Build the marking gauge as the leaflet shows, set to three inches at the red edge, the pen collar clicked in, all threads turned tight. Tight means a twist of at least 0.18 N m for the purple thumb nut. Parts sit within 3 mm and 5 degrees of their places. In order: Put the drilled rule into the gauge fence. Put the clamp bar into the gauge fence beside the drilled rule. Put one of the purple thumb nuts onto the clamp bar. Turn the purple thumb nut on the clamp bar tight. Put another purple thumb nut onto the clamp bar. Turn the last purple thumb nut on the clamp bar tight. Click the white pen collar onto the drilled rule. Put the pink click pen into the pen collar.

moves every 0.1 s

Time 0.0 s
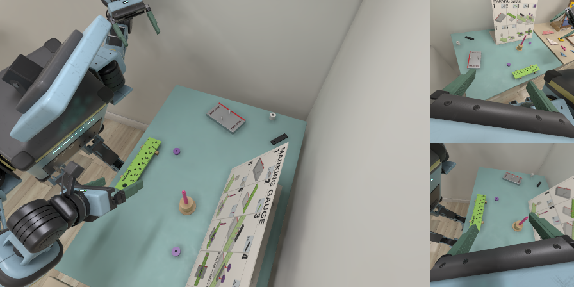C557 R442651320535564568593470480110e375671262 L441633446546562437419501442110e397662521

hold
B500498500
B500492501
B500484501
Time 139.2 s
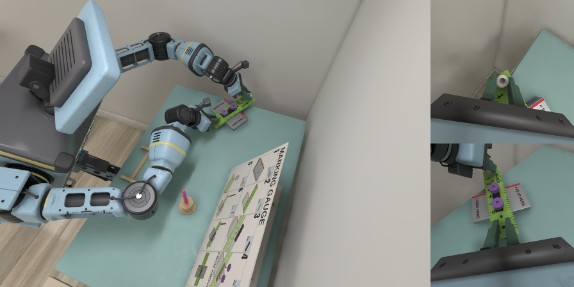C557 R504708416560565546560500420014e449677318 L540707450566575505507501400023e444675493

R502517500 L501519500
L501521500
hold
R503515499 L500517501
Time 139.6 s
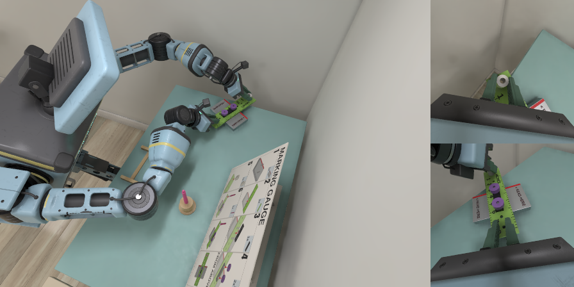C557 R504708416561564546560500420014e449678318 L540708450566575505507501400023e444675493

R502512499 L500512500
R502509500 L500507500
R502505500 L500502500500500503500
R501503500 L500499500
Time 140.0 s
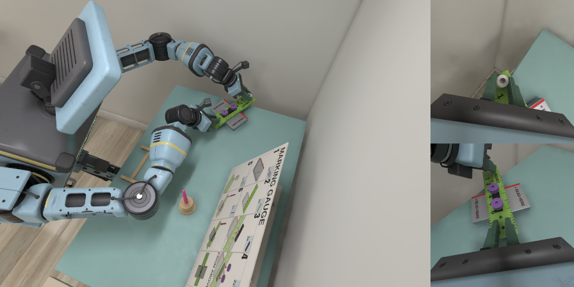C557 R504708416560566545560500420014e449677318 L540708450565575505507501400023e444675493

R500502500 L500497500
L500496500500500502500
hold
hold
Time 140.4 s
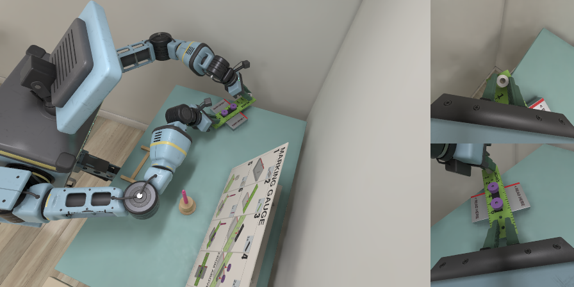C557 R504708416559567545560500420014e449677319 L540707450564576505506502400023e444675492

hold
L500500500500500500500
hold
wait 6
L500500500500500500514
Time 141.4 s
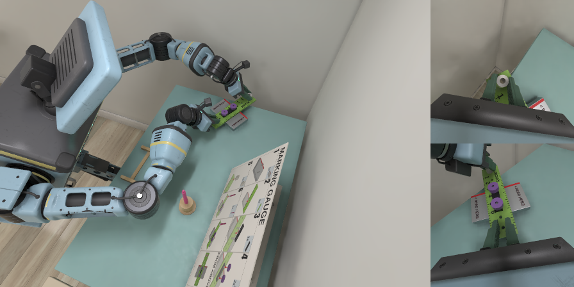C557 R504708416559567545560500420014e449677319 L540707450565576506506502400023e444675493

hold
hold
R501502500
hold
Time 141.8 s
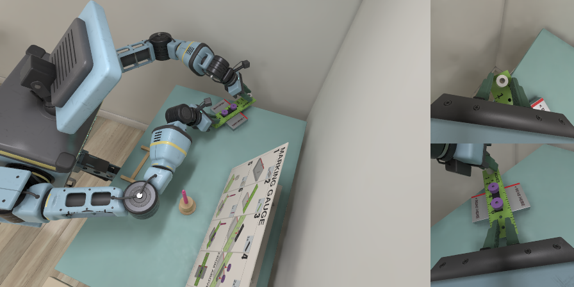C557 R504708416559567545560500420014e449677319 L540707450565576506506502400037e444674493

R500499500500500500500 L500499500
R500496500 L500495500
R500485500 L500485500
R499472500500500500526 L500473500
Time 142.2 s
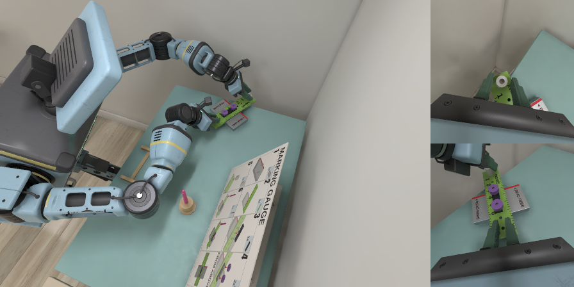C557 R504705416559567545560500420014e450676319 L540704450565576506506502400037e444673492

R496464489 L493466489501504502500
R491463471500501501500 L483467471502511505500
R487464456499503502500 L475471456503516507500
R485466449499504502500 L471476450503519507500
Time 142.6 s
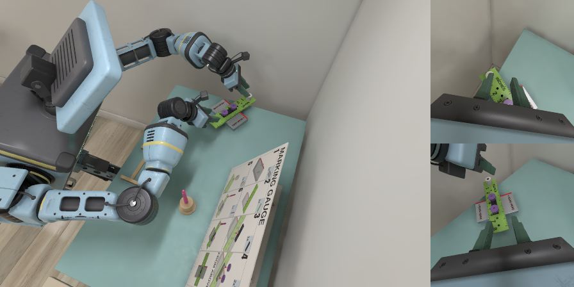C557 R501689405560567544559500419040e450668309 L534690439560580499492504400037e447667489

R485468447499503502500e494481455 L469479449503520506500
R485470446499503502500e491482455 L468482448502521505500
R484470446499504502500e488483456 L469483447501522504500e509488485
R484470446499504503500 L470485447500522502500
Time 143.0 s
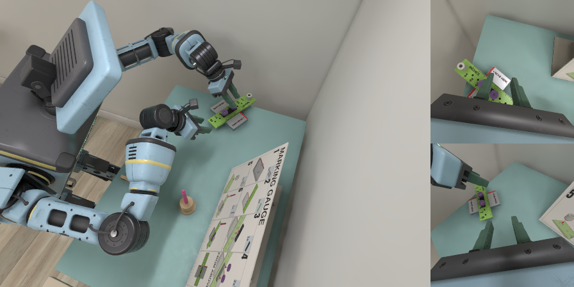C557 R494677385560569540555501417040e446661290 L522683420552584486466505406037e451663483

R484468446499503503500 L470486447500521501500
R484469446499503502500 L469488447499521500500
R484469446499504502500 L469488447499521499500
R484470447498504502500 L469490448499522498500
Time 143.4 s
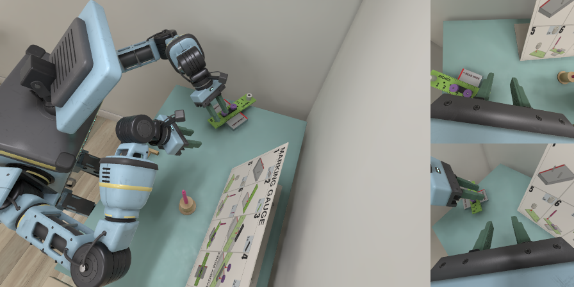C557 R486662360560571536550501413040e438655273 L508676393544584468435505424037e455660475

R485469447498504502500 L469491448498522498500
R485469446499503502500e472485468 L469493447498521499500
R484469446499503502500 L469494447498521500500e509496473
R484469446499504502500 L468495448497522500500
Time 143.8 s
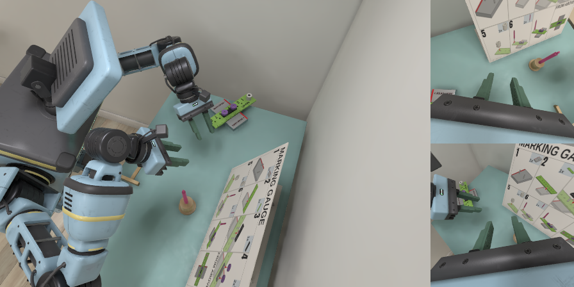C557 R479649337560574531546501411040e426649258 L494673370532582453414505449037e460659463

R484469447499504502500 L468497449497522501500
R485470447499504502500 L468502448497522502500
R486472452499503502500 L472506450497519502500
R489477461499503502500 L477511453497516501500
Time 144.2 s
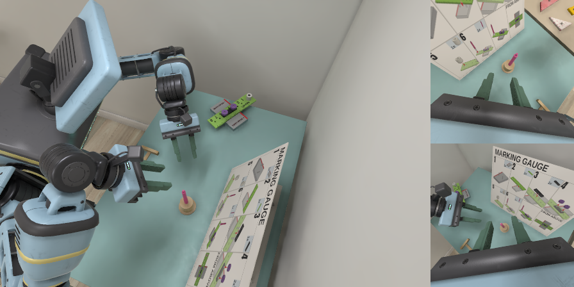C557 R472636314560576527541501409040e415646249 L481673348514580442402501478037e463661448

R493485474 L485514463497511501500
R496492486 L493516474498506501500
R498497495 L498512485
R500499499 L500507493
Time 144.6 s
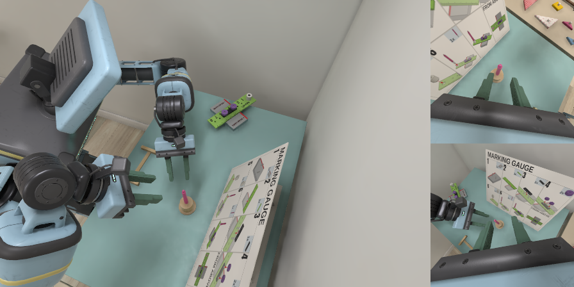C557 R470631307559576526540501408040e411645247 L477679336507579439401500489037e463665439

L501503498
hold
hold
R500500500
L500500500500501500500
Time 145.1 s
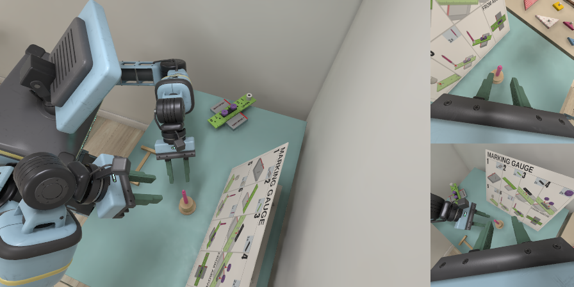C557 R470631307559576526539500408040e411645247 L477680335507579439401500489037e463665439

hold
hold
L502504498
L504509496
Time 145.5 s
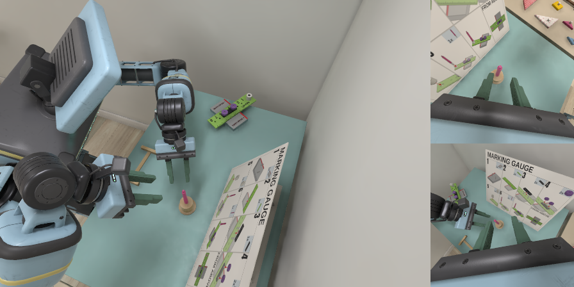C557 R470631307559576526539500408040e411645247 L477680335506579439401500490037e463666438

L505513494
L505514492
L505516489
L504519487500499500500
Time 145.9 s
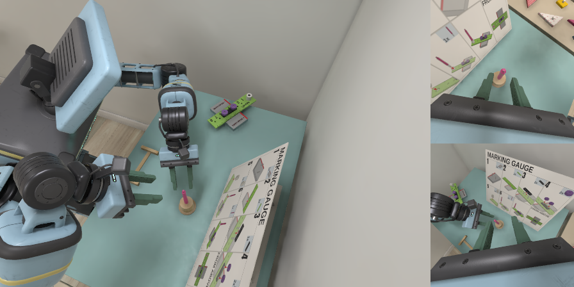C557 R470631307559576526539500408040e411645247 L479686331506579439401500490037e463669436

L502517487
L502514489
L501510492
L501507494
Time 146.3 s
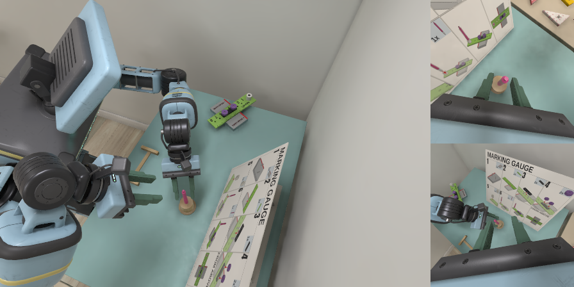C557 R470631307559576526539500408040e411645247 L480693327507579439401500489037e463672432

L500504497
L500503498
hold
L500500500
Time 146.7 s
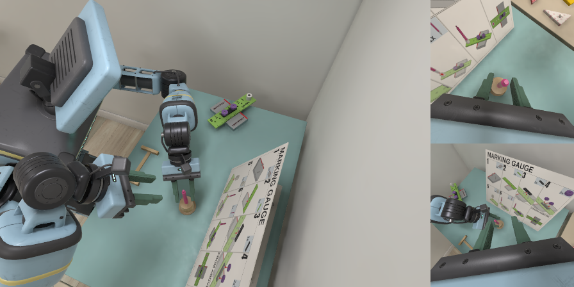C557 R470631307559576526539500408040e411645247 L480694325507579439401500489037e463672431

L500499501500500500472
hold
L500500500
hold
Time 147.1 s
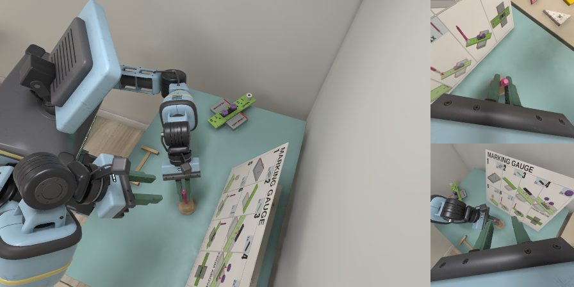C557 R470631307559576526539500408040e411645247 L480694326507579439401500489012e463672431

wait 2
L500500500500500500497
L500500500500500500497
L500500500500500500497
L500500500500500500497
L500500500500500500497
L500500500500500500497
L500500500500500500497
L500500500500500500497
L500500500500500500497
L500500500500500500497
L500500500500500500497
L500500500500500500497
L500501500500500500497
L500501500500500500497
L500501500500500500497
L500501500500500500497
L500501500500500500504
hold
L500499500
L500496500
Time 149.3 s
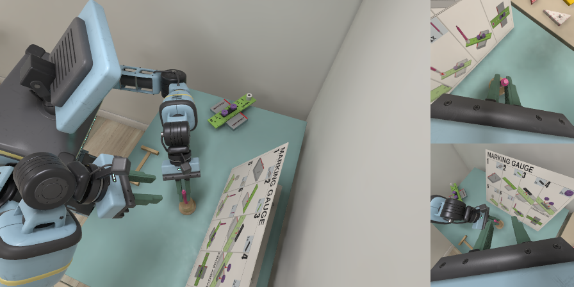C557 R470631307559576526539500408040e411645247 L480694326507579439401500489012e463672431

L500485500
L500470500
L504461508500497500500
L511461523501492500500
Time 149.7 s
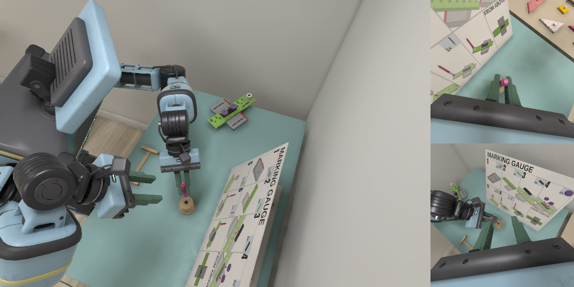C557 R470631307559576526539501408040e411645247 L481683327508579439401500487012e463666431

L520468540501486500500
L526477551500482500500
L528485557500480500500
L529489558501479501500
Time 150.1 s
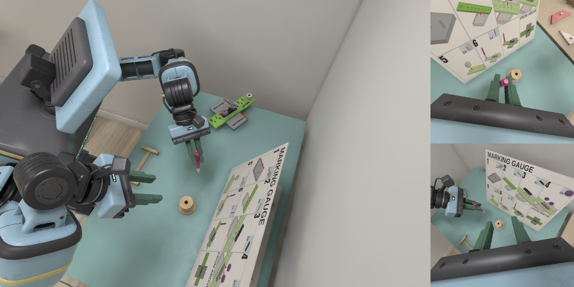C557 R470631307559576526539500408040e411645247 L492671351525579444409500460012e463660446

L530491558500479500500
L530493559500479500500
L529495560500478500500
L529496560501478500500
